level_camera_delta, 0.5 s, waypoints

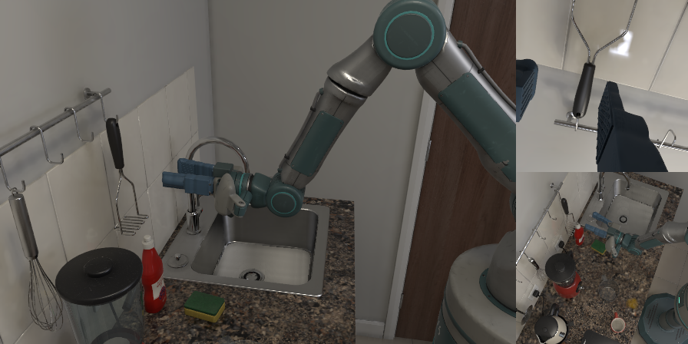R -188 428 842, -98 -4 19, -19 -4 -98, 60. Camera 873, 0 44 90, 100 0 0

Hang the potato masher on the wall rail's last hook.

R504501500500500500500
